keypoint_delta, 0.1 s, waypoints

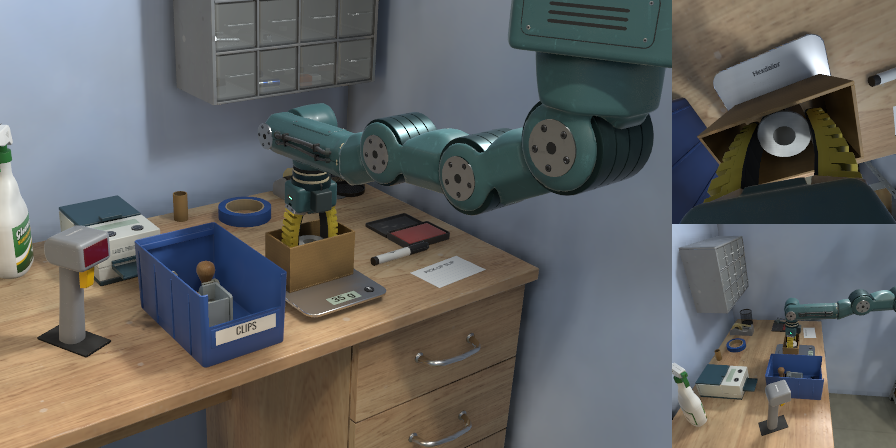R -27 648 1393, 0 100 3, 86 -2 51, 55. Base. Camera 714, 1 39 92, 100 -3 0

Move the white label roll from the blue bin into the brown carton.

R499504500509499505493500495 B500500500
